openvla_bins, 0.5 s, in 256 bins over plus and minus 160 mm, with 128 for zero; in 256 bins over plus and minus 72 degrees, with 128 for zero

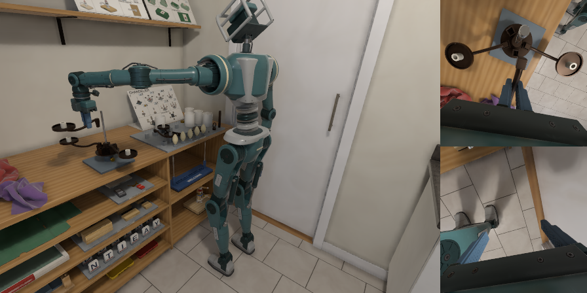R 268 238 1812, -5 91 41, 66 -28 69, 110. L -613 -98 1104, -4 91 42, 88 23 -41, 10. Base. Camera 1421, 5 -91 -41

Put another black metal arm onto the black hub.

128 128 128 128 128 128 255 124 191 155 128 116 123 0 128 128 128
